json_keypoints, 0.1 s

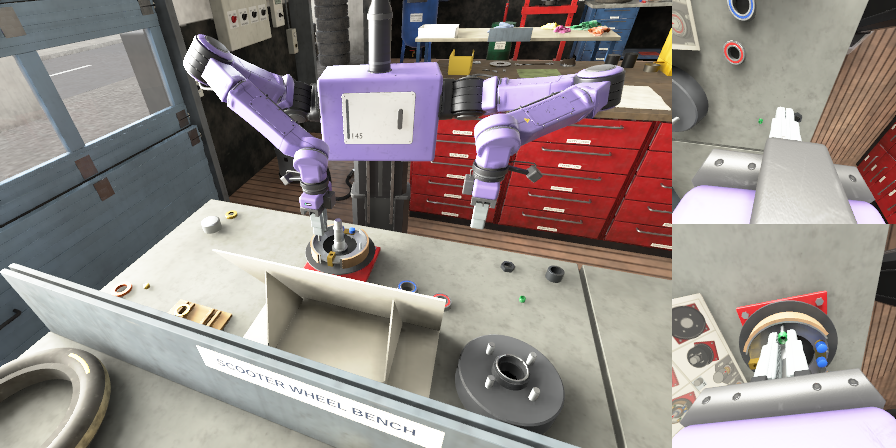R 373 -139 113, 0 1 -100, -98 22 0, 12. L 401 248 171, 0 0 -100, -97 23 0, 0. Base. Camera 1104 50 672, -79 -16 -59, -15 99 -7
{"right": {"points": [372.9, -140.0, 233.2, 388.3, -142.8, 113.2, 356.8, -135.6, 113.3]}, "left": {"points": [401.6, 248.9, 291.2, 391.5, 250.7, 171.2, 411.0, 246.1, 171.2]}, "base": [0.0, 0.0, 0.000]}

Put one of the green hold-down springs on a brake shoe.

{"right": {"points": [374.4, -139.2, 231.1, 383.9, -140.7, 111.1, 364.4, -136.3, 111.2]}, "left": {"points": [401.7, 249.1, 291.0, 389.1, 251.5, 171.1, 413.4, 245.8, 171.0]}, "base": [0.1, 0.0, 0.000]}
